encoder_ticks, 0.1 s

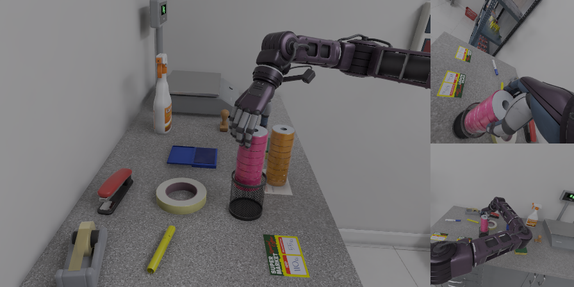R joints 82 60 -75 97 -79 64 156, 519 -199 198, 1 0 -100, 54 84 0, 57, tips 13 6 105, 18 75 105, 3 75 105, -10 69 102, -24 70 91. Torso joints 755. Camera 594 453 499, 1 -90 -44, -100 -4 5
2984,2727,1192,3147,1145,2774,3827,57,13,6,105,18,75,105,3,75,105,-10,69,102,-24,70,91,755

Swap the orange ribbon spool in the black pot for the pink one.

2931,2730,1179,3151,1122,2719,3809,42,12,25,103,17,65,105,4,68,105,-10,68,102,-23,70,92,755
